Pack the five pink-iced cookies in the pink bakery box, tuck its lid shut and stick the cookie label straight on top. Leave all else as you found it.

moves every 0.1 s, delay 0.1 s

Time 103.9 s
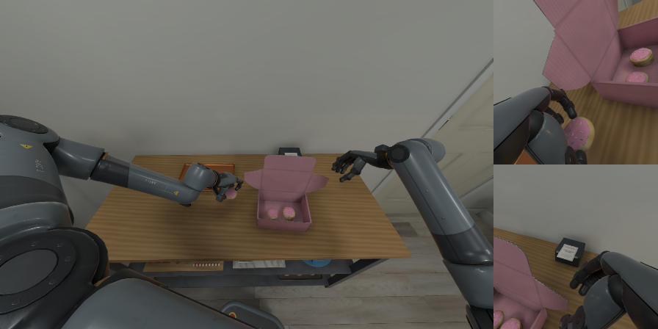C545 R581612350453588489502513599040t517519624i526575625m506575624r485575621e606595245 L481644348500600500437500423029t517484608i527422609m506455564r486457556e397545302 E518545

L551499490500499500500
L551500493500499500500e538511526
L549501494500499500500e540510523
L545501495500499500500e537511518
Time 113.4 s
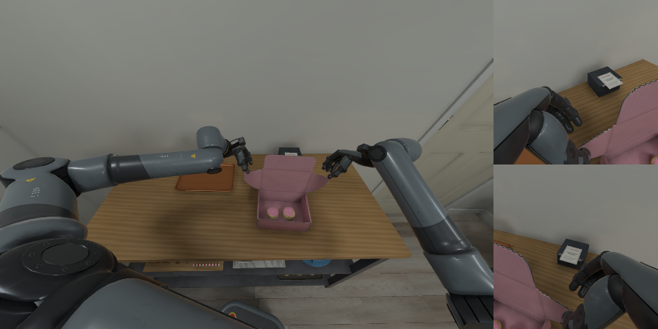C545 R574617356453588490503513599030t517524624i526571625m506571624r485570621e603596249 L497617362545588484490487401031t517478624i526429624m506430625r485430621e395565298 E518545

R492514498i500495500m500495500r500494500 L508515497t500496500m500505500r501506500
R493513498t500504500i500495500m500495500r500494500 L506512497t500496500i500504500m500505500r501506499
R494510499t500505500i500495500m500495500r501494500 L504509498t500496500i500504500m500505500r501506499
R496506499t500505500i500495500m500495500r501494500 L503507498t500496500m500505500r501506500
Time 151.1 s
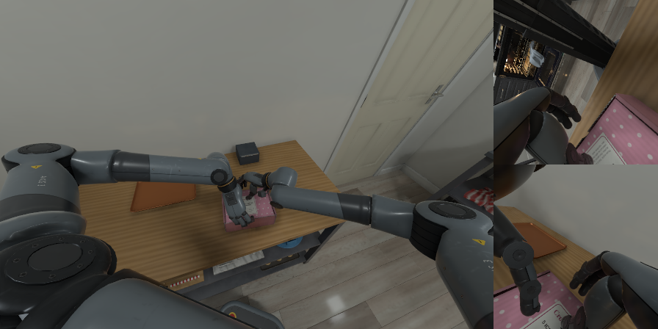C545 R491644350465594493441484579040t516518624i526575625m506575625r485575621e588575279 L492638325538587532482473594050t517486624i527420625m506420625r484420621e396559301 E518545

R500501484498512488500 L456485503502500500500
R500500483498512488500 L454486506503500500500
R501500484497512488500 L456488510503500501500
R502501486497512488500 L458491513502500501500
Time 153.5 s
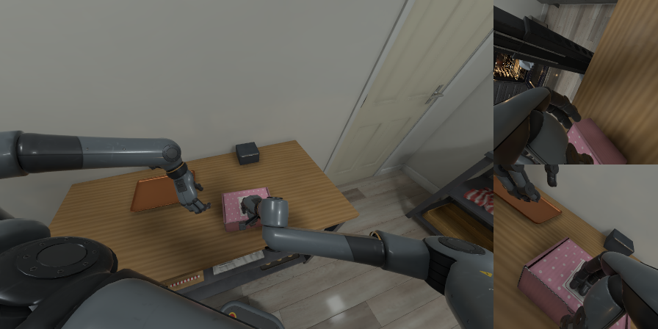C545 R497647324491600496465501594040t517519624i526575625m506575624r485575621e594586268 L454628332536585539482465592050t517487624i527420625m506420624r484420621e383536280 E518545

hold
Rm500501502
hold
hold
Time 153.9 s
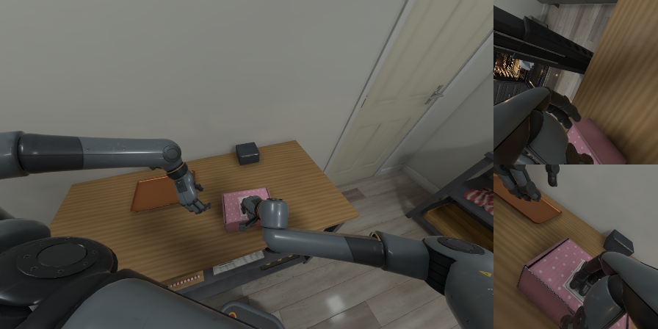C545 R497648324491600497465500594040t517519624i526575625m506574623r485575621e594586268 L454628332536585539482465592050t517487624i527420625m506420624r484420621e383536280 E518545

Rm500501502
hold
Rm500502503
L500501502
hold
Rm500503502
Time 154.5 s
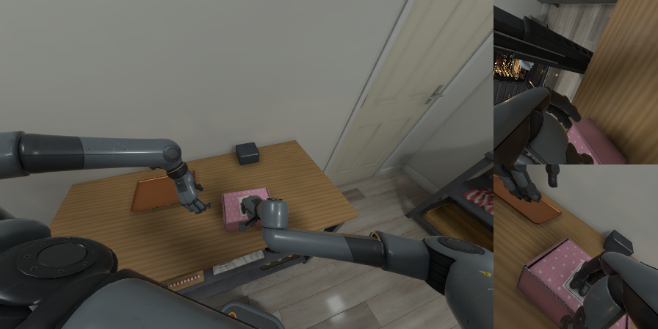C545 R497648324491600497465500594039t517519624i526575625m506574624r485575621e594586268 L454628332536585539482465592050t517487624i527420625m506420624r484420621e383536280 E518545

Rm500503502
hold
R501504499t500495500i500505500m500509502r500505500
R502498499t500490500i501510500m500515502r499510500
R505489502m500517501
R511479507m500515500
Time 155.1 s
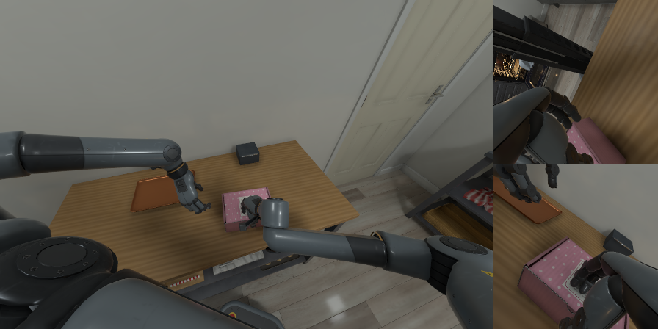C545 R498647324491600496465501594053t517513624i527581625m506583626r484582621e595586268 L454628332536585539482465592050t517487624i527420625m506420624r484420621e383536280 E518545

R519473511m500501499
R529472513m500495499
R537476515
R542481517e523473489
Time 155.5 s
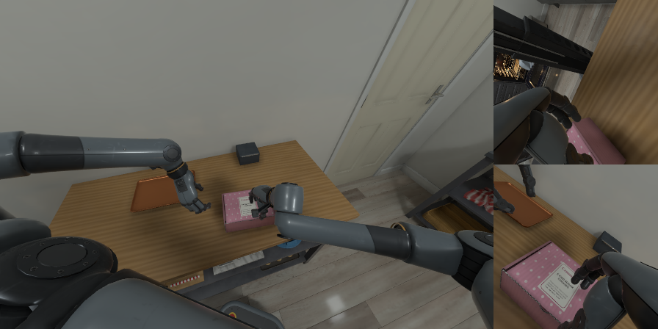C545 R507636329491599495465501594061t517509624i527585625m506587625r484585621e601578267 L454628332536585539482465592050t517487624i527420625m506420624r484420621e383536280 E518545

R541486517e521474488
R539491515m500499500
R533495512
R525498508
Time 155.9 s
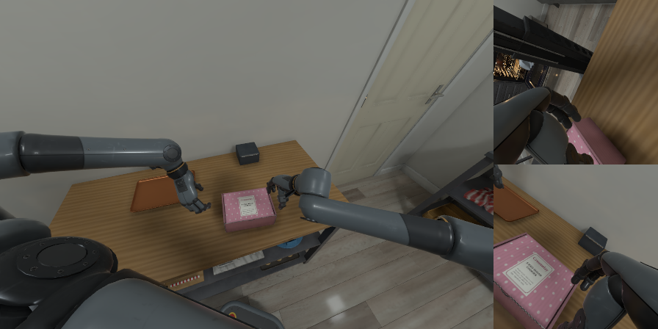C545 R524631336491599495464502593060t516508624i527585625m506586625r484585621e610568262 L454628332536585539482465592050t517487624i527420625m506420624r484420621e383536280 E518545

R515499505
R506500502
L499500500
R500500500
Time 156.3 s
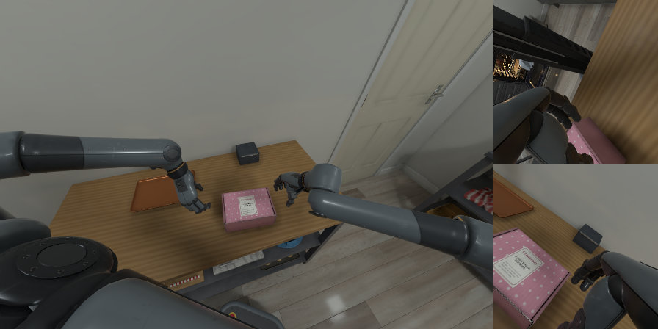C545 R530630338491599495464502593060t516508624i527585625m506585625r484585621e612566260 L454628332536585539482465592050t517487624i527420625m506420624r484420621e383536280 E518545

hold
hold
hold
hold
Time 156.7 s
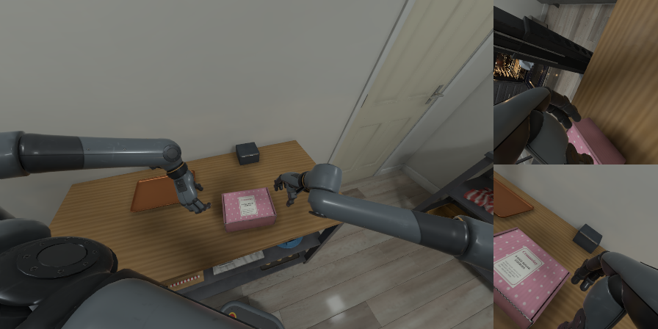C545 R530630338492599495464502593060t516508624i527585625m506585625r484585621e612566259 L454628332536585539482465592050t517487624i527420625m506420624r484420621e383536280 E518545

hold
hold
hold
hold
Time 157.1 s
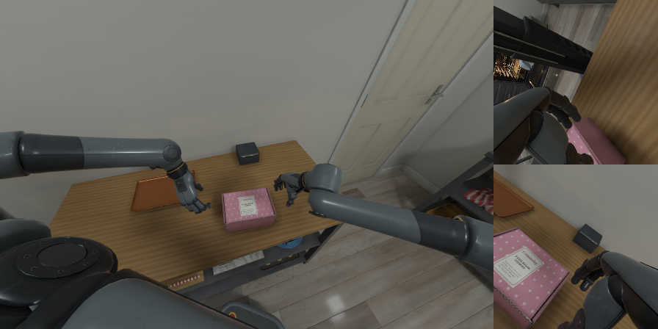C545 R530630338492599495464502593060t516508624i527585625m506585625r484585621e612566259 L454628332536585539482465592050t517487624i527420625m506420624r484420621e383536280 E518545

done
